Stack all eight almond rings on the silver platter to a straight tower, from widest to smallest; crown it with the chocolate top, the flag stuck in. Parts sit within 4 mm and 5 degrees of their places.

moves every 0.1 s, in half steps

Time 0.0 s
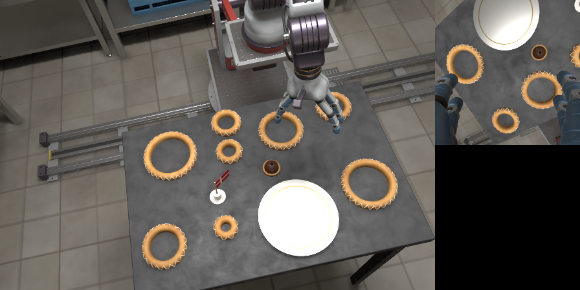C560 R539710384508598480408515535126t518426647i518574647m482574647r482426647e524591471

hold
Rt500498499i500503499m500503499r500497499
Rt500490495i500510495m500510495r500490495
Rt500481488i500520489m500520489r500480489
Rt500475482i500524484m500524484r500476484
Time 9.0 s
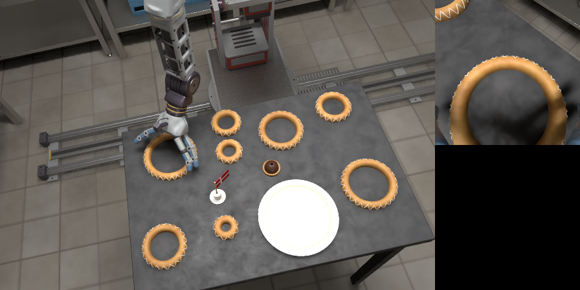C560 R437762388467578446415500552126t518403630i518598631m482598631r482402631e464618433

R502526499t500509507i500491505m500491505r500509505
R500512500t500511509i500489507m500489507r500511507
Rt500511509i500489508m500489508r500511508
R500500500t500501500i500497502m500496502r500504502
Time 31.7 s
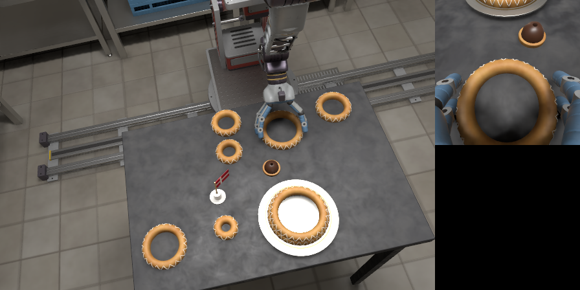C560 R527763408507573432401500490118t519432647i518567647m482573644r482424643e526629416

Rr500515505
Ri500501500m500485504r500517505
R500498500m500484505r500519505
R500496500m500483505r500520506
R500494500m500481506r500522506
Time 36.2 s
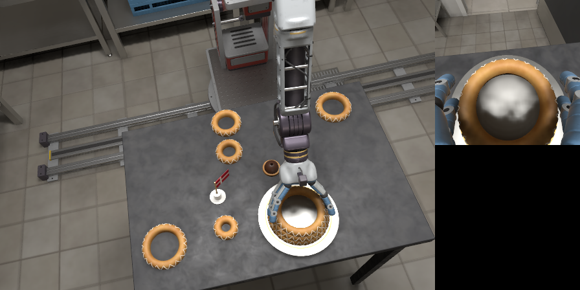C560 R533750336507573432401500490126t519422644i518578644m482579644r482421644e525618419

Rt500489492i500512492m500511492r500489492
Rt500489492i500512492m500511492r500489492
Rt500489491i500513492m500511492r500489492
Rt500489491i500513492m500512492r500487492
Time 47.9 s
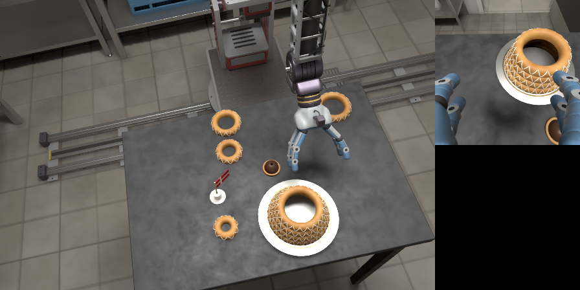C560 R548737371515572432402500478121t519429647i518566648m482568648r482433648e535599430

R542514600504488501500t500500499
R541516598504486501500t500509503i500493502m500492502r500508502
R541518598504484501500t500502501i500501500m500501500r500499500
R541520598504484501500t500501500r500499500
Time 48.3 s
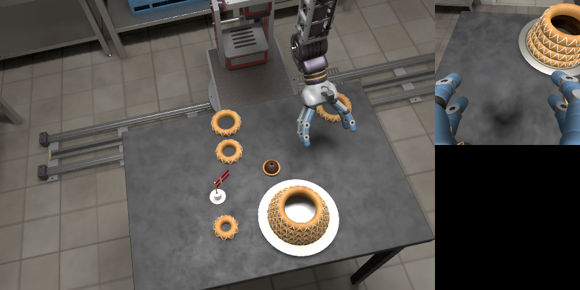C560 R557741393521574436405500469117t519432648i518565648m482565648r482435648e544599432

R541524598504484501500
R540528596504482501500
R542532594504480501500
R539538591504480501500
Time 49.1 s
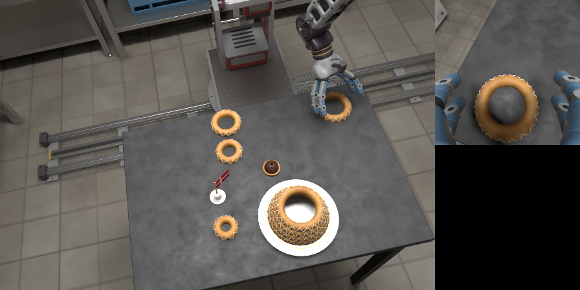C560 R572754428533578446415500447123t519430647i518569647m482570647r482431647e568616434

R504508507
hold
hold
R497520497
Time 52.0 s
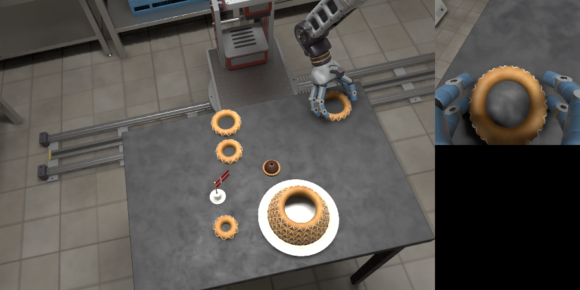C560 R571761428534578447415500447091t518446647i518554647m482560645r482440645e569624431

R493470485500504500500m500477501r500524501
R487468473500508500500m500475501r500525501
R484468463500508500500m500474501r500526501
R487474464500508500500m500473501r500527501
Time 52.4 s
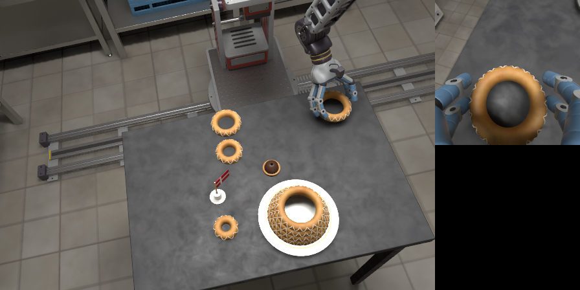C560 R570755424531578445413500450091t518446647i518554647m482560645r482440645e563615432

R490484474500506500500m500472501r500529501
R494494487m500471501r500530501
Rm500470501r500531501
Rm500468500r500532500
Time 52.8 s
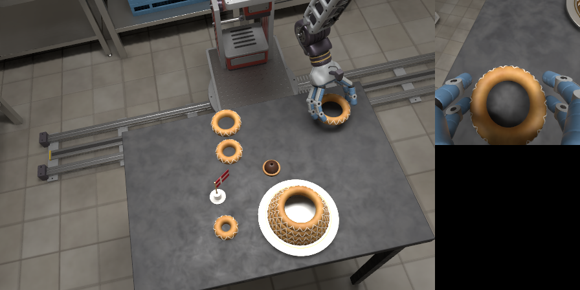C560 R568752419530578444412500453091t518446647i518554647m482560646r482441646e560612432

Rm500467500r500532500
R499496498m500466500r500533500
R496486489500502500500m500465500r500534499
R490474474500506500500m500464499r500535499
R478466448500512500500m500463499r500536499
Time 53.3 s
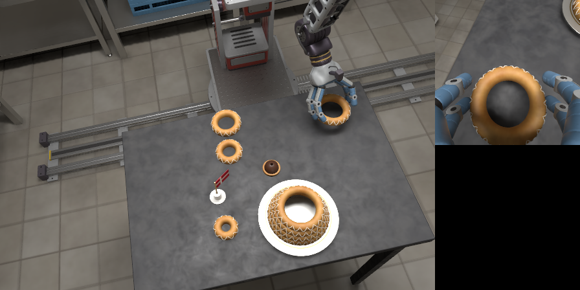C560 R567750416529578444411500455091t518446647i518554647m482559646r482441646e558608432

R468462424500516500500m500462499r500537499
R463462407500516500500m500461498r500538498
R461466401500516500500m500460498r500539498
R458470400500516500500r500540498
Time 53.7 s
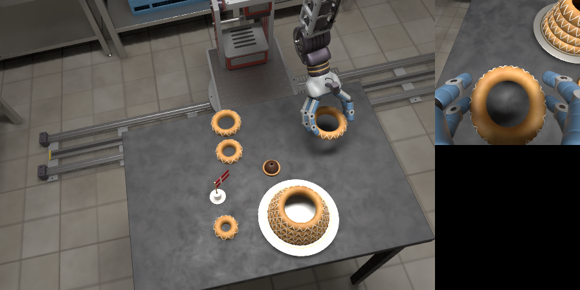C560 R559742398522577441406500465091t518446647i518554647m482559646r482441646e546599433

R458472400500516500500m500459497r500541497
R458474398500516500500m500458497r500542497
R458476398501514502500m500457497r500543496
R458478398501514502500m500456496r500544496
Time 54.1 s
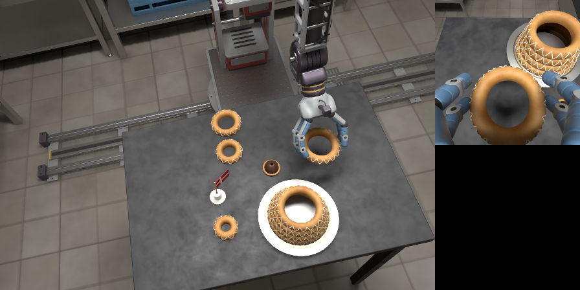C560 R550737376515578439403500476091t518446647i518554647m482559646r482441646e536595433

R458480398500512500500m500455496
R458484398500512500500r500545496
R458486398498510501500m500454496r500546496
R460494399498510501500
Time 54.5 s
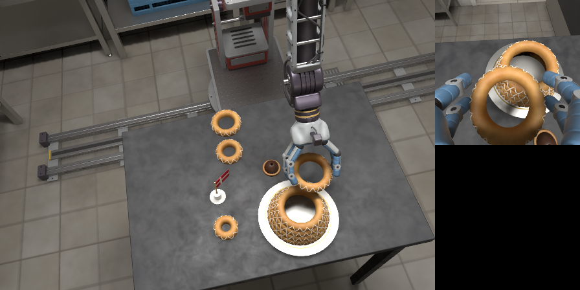C560 R541733354510578438401500484091t518446647i518554647m482558646r482441646e529597430

R460502404500510500500
R468512424500508500500
R478522448
R490528474
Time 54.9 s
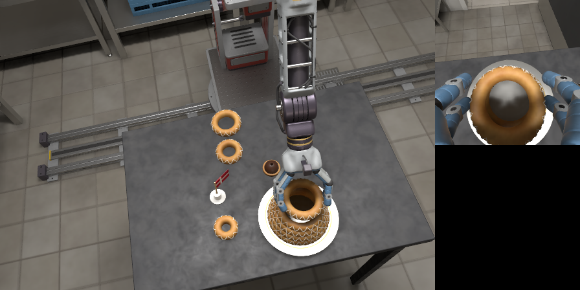C560 R534736338507578438401500490091t518446647i518554647m482558646r482441646e525605425

R495526491
R499520498
R500514500
hold
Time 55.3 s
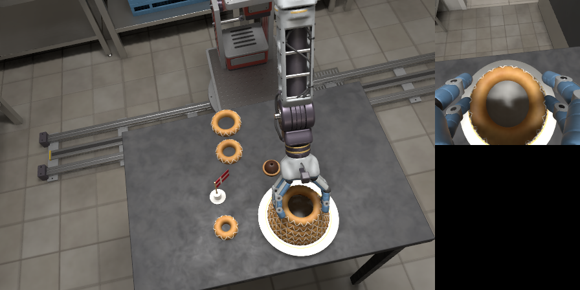C560 R533741336507578438401500490091t518446647i518554647m482558646r482441646e525609423

hold
R500500500
hold
Rm500496501r500505501
Rt500497500i500503500m500499501r500502501
Rt500490501i500510501m500505502r500496502
Rt500485501i500516500m500510501r500491501
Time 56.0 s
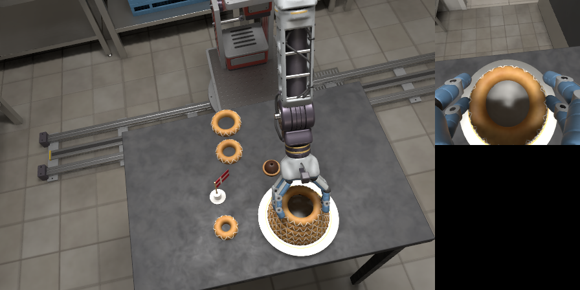C560 R533741336507578437401500490098t518443647i518557647m482562646r482438646e525609423

Rt500486500i500517499m500512500r500488500
Rt500492500i500511499
Rt500493499
Rt500496499r500499500
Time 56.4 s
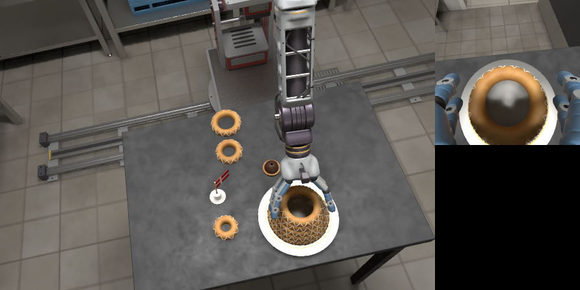C560 R533741336507578437401500490126t519428647i518574646m482574646r482426646e525609423

hold
R500498500
R501484502
R497470505500502500500t500503500i500498500m500498500r500503500
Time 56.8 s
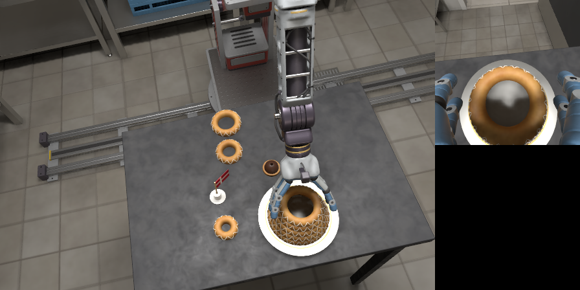C560 R533740336507578437401500490126t519426646i518574646m482574646r482426646e525608423

R488466521t500506500i500494500m500494500r500506500
R476470539500504500500t500509500i500491500m500491500r500509500
R461478562500506500500t500505500i500495500m500495500r500505500
R451490578500508500500t500503500i500495500m500495500r500505500
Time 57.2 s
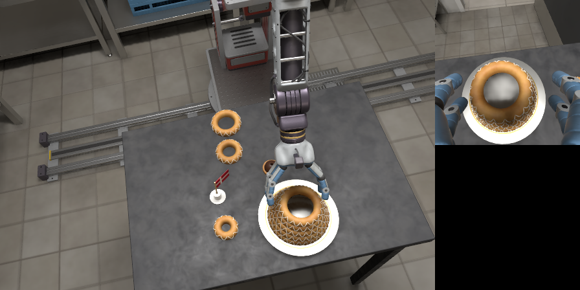C560 R529733344505578437400500493115t519434646i518566647m482566647r482434647e522600427

R446500588500508500500t500501500i500497500m500497500r500503500
R444506591500508500500t500502500
R442512591500510500500i500499500m500499500
R444514589502512499500t500504501i500491501m500491501r500509501
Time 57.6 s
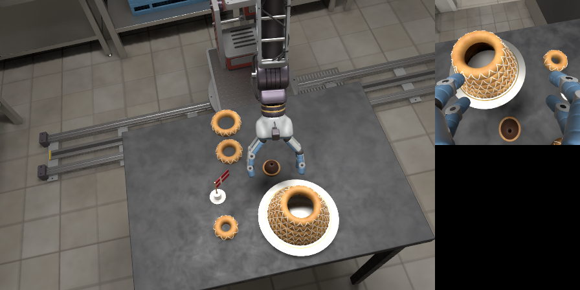C560 R518734361502577437400500498111t519436647i518563647m482563647r482437647e516595431

R444518589503512501500t500501500i500499500m500499500r500501500
R444520589501512502500t500502501i500497501m500497501r500503501
R444524589500512500500t500500499i500504499m500504499r500496499
R446524588500514500500
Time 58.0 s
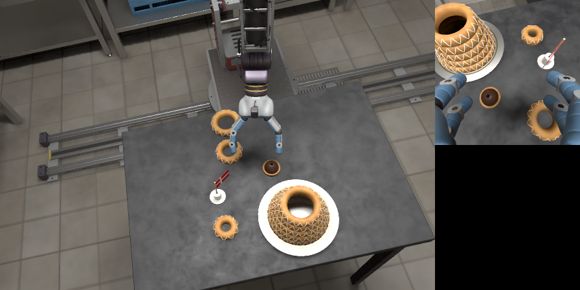C560 R505738382495578437400500508105t519438647i518560647m482560647r482441647e508595431

R446526588500514500500
R446530588500516500500t500499500
R445534586500516500500r500499500
R448538583501516502500
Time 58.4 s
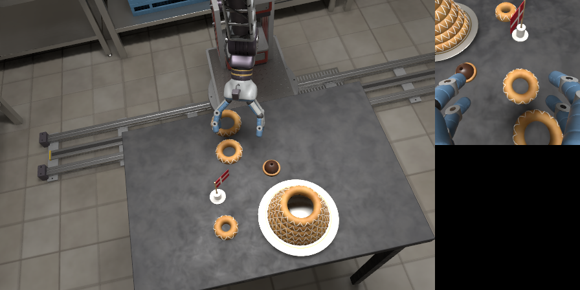C560 R493744401489577438402501519109t519437646i518562646m482562646r482438646e497601428

R451544578501518502500
R457546570500516500500
R467540550500512500500
R480532531500508500500
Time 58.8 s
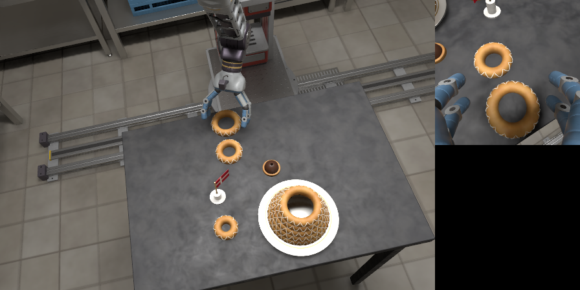C560 R483753416482578440404501529109t519437647i518562646m482562646r482437646e486614425

R492520513
hold
hold
hold
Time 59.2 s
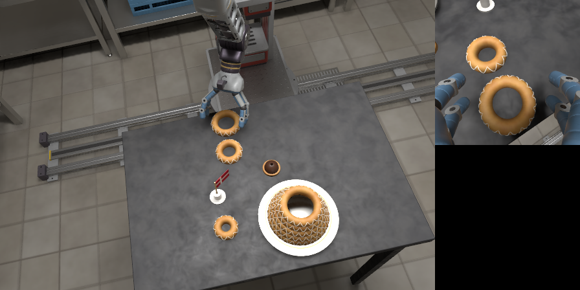C560 R482755417481578440405500531109t519437647i518562646m482562646r482437646e484618424

R502520499
R504538499t500503500i500497500m500497500r500503500
R502538499t500506500i500494500m500494500r500506500
R501524502t500509500i500491500m500491500r500509500
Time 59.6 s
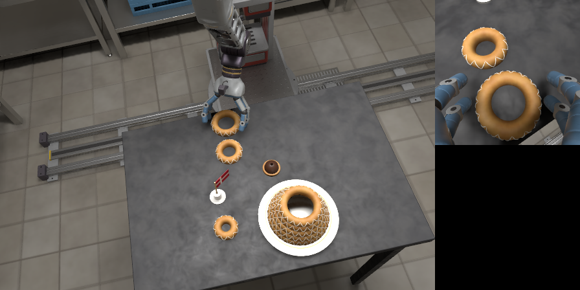C560 R483762417481578440405500531101t519441647i518559646m482559646r482441646e484624422

R500512500t500511500i500489500m500489500r500511500
Ri500494500m500494500r500511500
Rt500506500i500494500m500498500r500502500
Rt500504500i500495500m500498501r500501501
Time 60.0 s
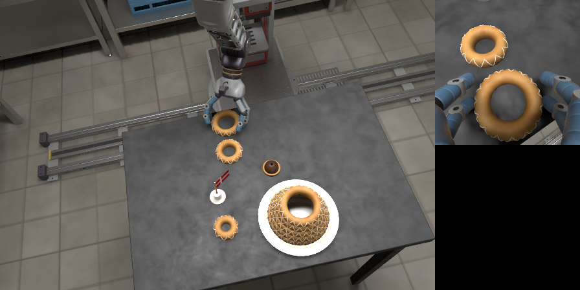C560 R483762417481578440405500531083t518451647i518550646m482556646r482445646e484626421

Rt500499501i500489500m500487501r500512501
Rt500508501i500476499m500472500r500527500
Rt500519499i500464494m500457495r500542495
Rt500522498i500467492m500454494r500545493
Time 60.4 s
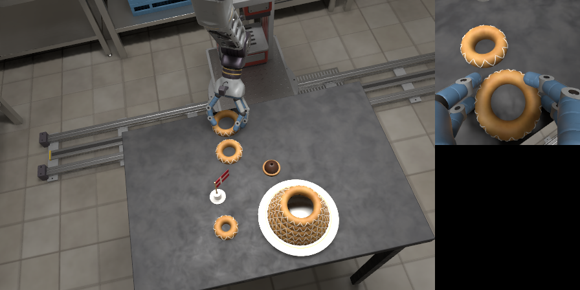C560 R483762417481578440405500531042t518464647i518522644m482553646r482447647e484626421

Rt500513498i500481495m500457494r500542494
Rt500487501i500524504m500487500r500512500
Rt500484501i500533507m500489500r500510500
Rt500484501i500532505m500490500r500509500
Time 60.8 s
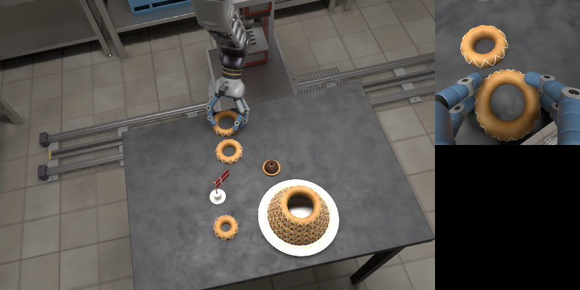C560 R483762417481578440405500531062t518458647i518536647m482553646r482447646e484626421

Rm500488500r500512500
Rt500497500m500487500r500514500
Rm500486500r500515500
Rm500484500r500517500
R500500500m500483500r500518500
R500488500m500482500r500519500
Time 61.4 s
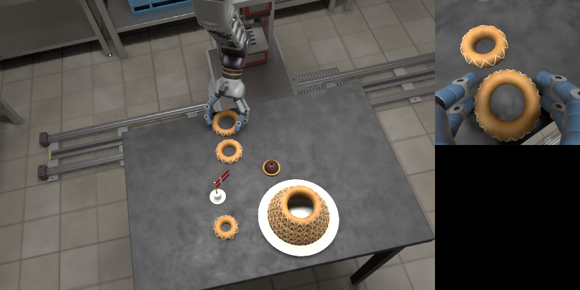C560 R483762417481578440405500531076t518454647i518546647m482553646r482446646e484626421

R501472497m500480500r500521500
R507454487500498500500m500479500r500522499
R512448479500494500500m500478500r500523499
R515456474500494500500m500477500r500524499
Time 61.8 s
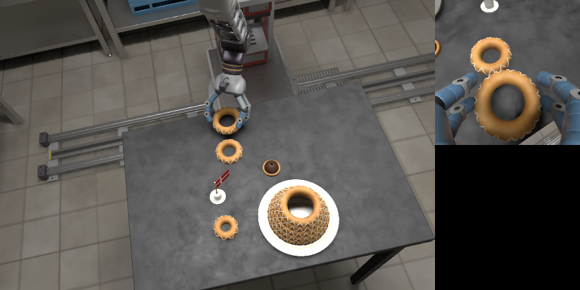C560 R484754415482577439404500529076t518454647i518546647m482553646r482447646e487615424

R516468476500494500500m500476500r500525499
R510484484m500474499r500527498
R503494495m500473499r500528498
Rm500472498r500529498
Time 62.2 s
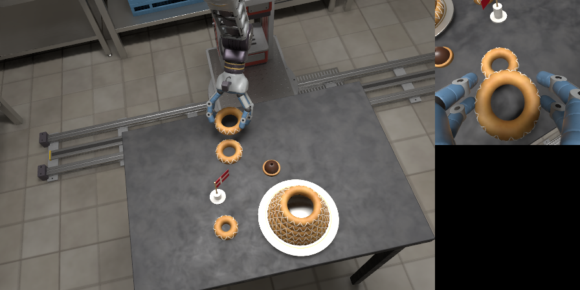C560 R486750412483578439404500527076t518454647i518546647m482553646r482447646e490610425

Rm500471498r500530498
Rm500470498r500531497
Rm500469497r500532497
Rm500468497r500533497
R501496497m500467497r500534496
R507484489500498500500m500466496r500535496
R517472474500494500500m500465496r500536496
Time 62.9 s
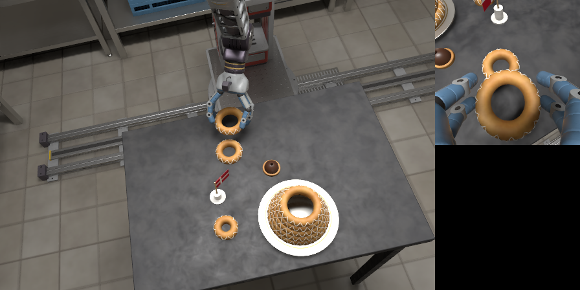C560 R487748411484577439403500526076t518454647i518546647m482552646r482448646e491608426

R533462450502488499500m500464495r500537495
R545458428500484500500m500463495
R553460414500484500500m500462495r500538495
R556464409500484500500m500461494r500539494
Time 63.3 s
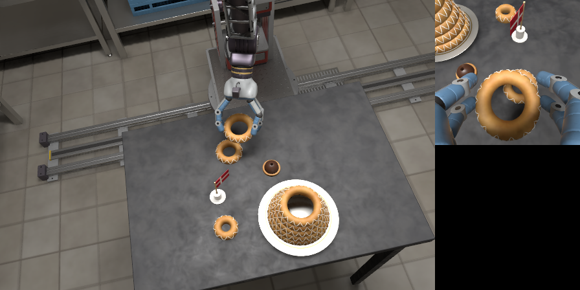C560 R496741397490578438401500516076t518454647i518546647m482552646r482448646e501597430

R557466407500484500500m500460494r500540494
R557470407500484500500m500459493r500541493
R559472408500486500500m500458493r500542493
R558474409500488500500
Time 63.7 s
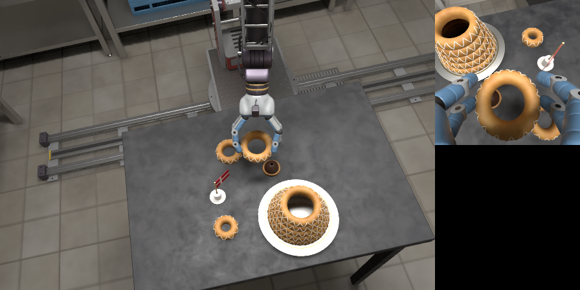C560 R508734377496578437400500505076t518453647i518546647m482552646r482448646e511592433

R557476407500488500500m500457493r500543493
R559478406499488498500
R559480406499488498500m500456492r500544492
R557484407500490500500r500545492
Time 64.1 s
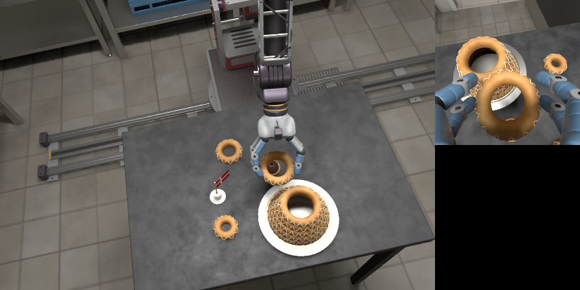C560 R519730360502578437400500498076t518453647i518546647m482552646r482448646e518593432

R557490407500490500500m500455492
R555500414500492500500
R541512435500494500500
R527522458
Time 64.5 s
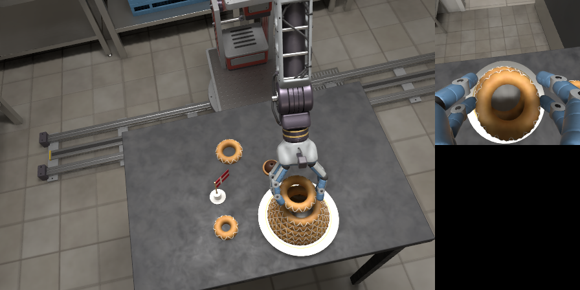C560 R532730339505578438400500491076t518453647i518546647m482552646r482448646e524600428

R512526479497498499500
R505526494
R498520501
R499512498
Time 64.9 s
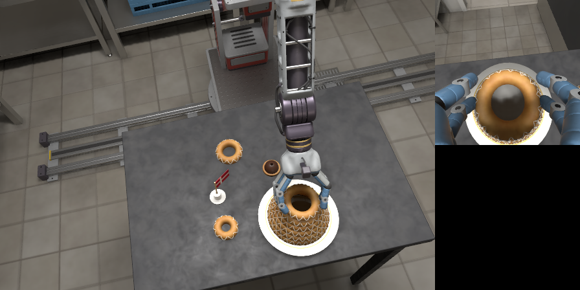C560 R533735337506578437400500490076t518453647i518546647m482552646r482448646e525605425

hold
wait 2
Rt500499500i500502500m500496500r500504500
Rt500495500i500505500m500499501r500501501
Rt500492500i500508500m500502501r500498501
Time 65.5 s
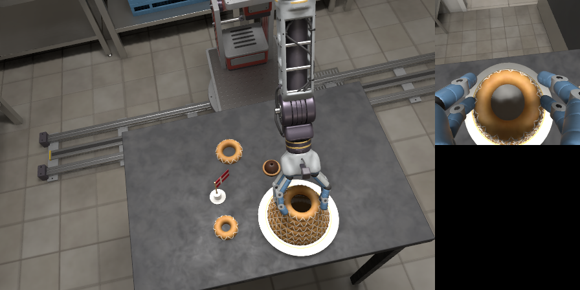C560 R533736337506578437400500490081t518451647i518549647m482554646r482446646e525605425

Rt500490500i500511500m500505501r500495501
Rt500489500i500512500m500508500r500492500
Rt500488500i500512500m500512500r500488500
Rt500489499i500512499m500511499r500489499
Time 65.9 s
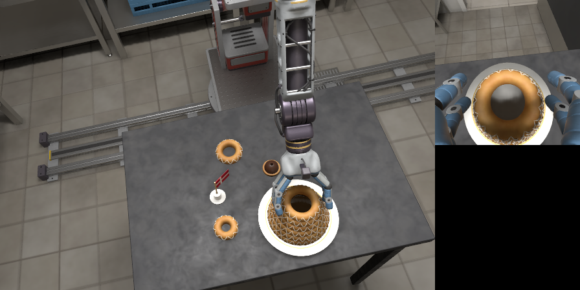C560 R533736337506578437400500490109t519437647i518562647m482564647r482436647e525605425

Rt500491500i500511500m500511500r500489500
Rt500494501i500510500m500508500r500492500
Rt500496501i500506500
Rt500496500
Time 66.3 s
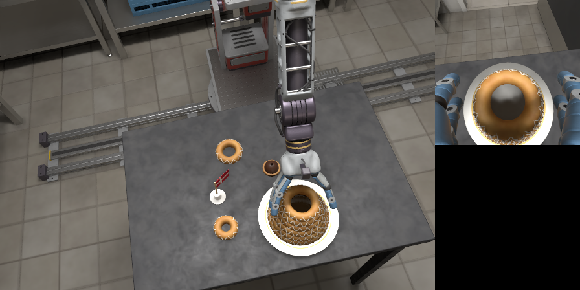C560 R533736337506578437400500490126t519429648i518574647m482574647r482426647e525605425

Rt500497499
R501492502t500504499i500497500m500497500r500503500
R499476503t500505500i500495500m500495500r500505500
R490464509t500507500i500493500m500492500r500508500
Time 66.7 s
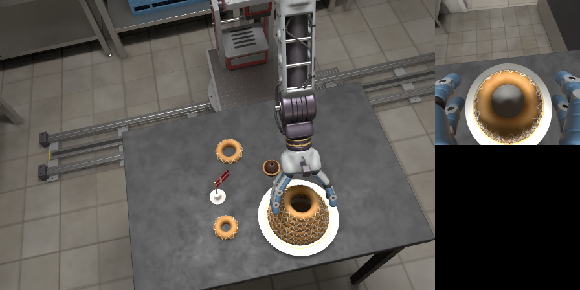C560 R533732337506577437400500490122t519431647i518570647m482570647r482430647e525604425

R476464524500504500500t500507500i500491500m500491500r500509500
R460472546500508500500t500509500i500490500m500490500r500510500
R443484566500510500500t500508500i500489500m500490500r500510500
R430498578500510500500t500507499i500496499m500497499r500503499
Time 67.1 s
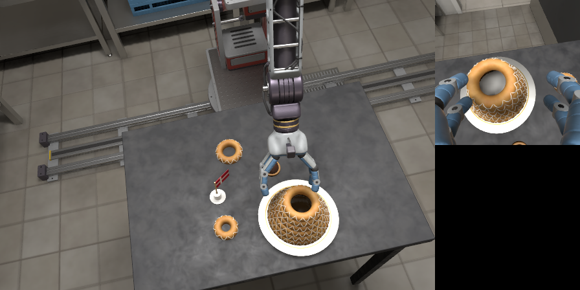C560 R523727348503577437400500496100t519441647i518558647m482558647r482442647e520595430

R425510584500512500500i500496500m500497500r500503500
R425518584500514500500t500497500i500496500m500496500r500504500
R427524581500514500500t500506502i500481501m500481501r500519501
R428530579500514500500t500499500i500499500m500499500r500501500
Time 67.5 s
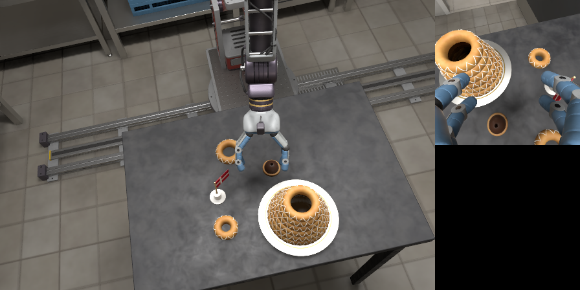C560 R507731366497577436400501505087t518445648i518548647m482549648r482451648e512592433

R430538578501514502500t500502500i500499500m500499500r500501500
R432544578501516502500t500499499i500509499m500508499r500492499
R433552575500516500500
R438560570498516501500
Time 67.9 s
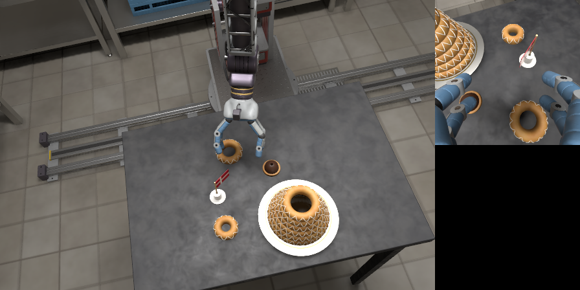C560 R493741382490577437401501516093t518445647i518554647m482554647r482446647e502597430

R447570558498514501500
R459568544501510502500
R473556529501506502500
R488536514500504500500
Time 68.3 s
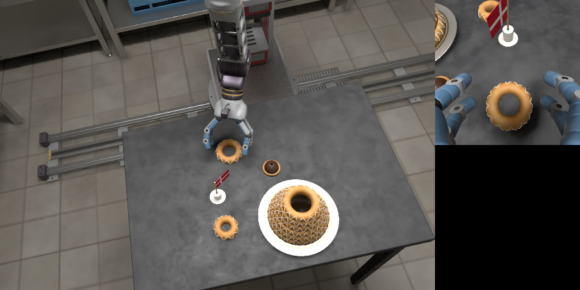C560 R485753390486577437403500522094t518445647i518555646m482555647r482445647e493610424

R497518505
hold
R500500500
hold
R500508500
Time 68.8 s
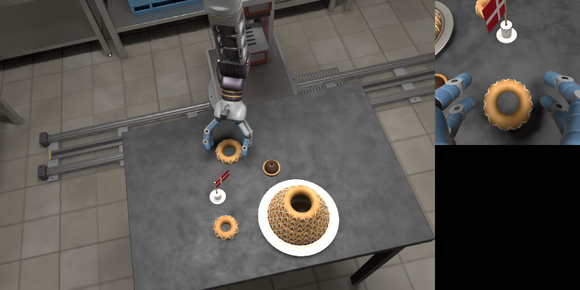C560 R485755391485577438403500523094t518445647i518555646m482555647r482445647e493612424

R500528500
R499538498t500506500i500496500m500497500r500503500
R500534500t500509500i500493500m500494500r500506500
R500520500t500512500i500490500m500490500r500510500
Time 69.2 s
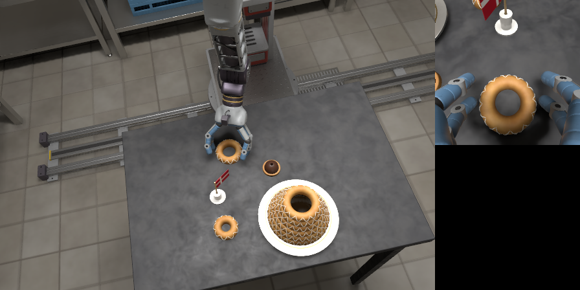C560 R485762391485577438403500523083t518452647i518551646m482551647r482449647e492619421

Rt500509500i500489500m500489500r500511500
Ri500495500m500488500r500511500
Rt500503500i500495500m500495500r500501500
Rt500493500m500497500r500503500
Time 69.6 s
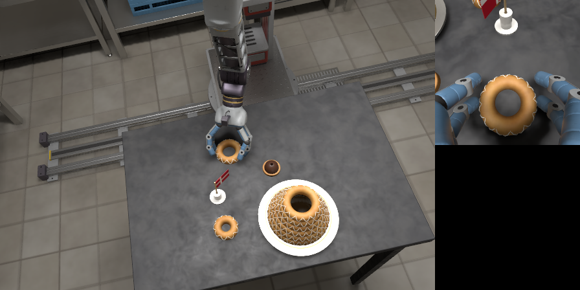C560 R485762391485577438403500523068t518459647i518543646m482548646r482452646e492620421

Rt500501500i500485499m500485500r500516500
Rt500512498i500472495m500470496r500530496
Rt500525495i500462489m500457490r500543490
Rt500519496i500473491m500459491r500541491
